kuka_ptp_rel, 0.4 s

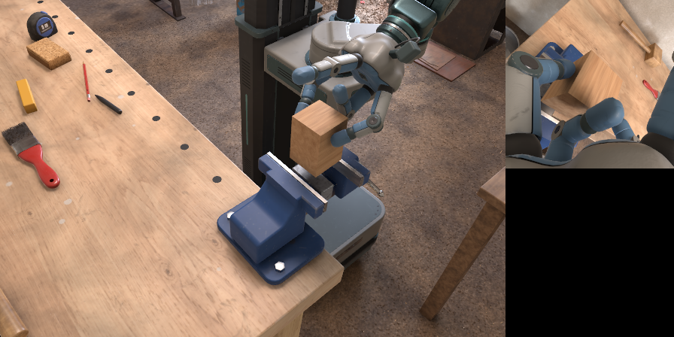R joints -47 96 10 101 34 17 104, 369 -387 1092, 0 -83 -56, -100 0 0, 55, tips 0 -37 157, 126 0 136, 0 38 159, 23 0 98. Torso joints 542. Camera 705 -791 1549, -53 42 -74, 63 78 0

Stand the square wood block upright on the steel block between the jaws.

PTP_REL {A1 -0.23, A2 -0.26, A3 1.05, A4 0.74, A5 0.54, A6 -1.27, A7 1.42}
GRIP(40.7)
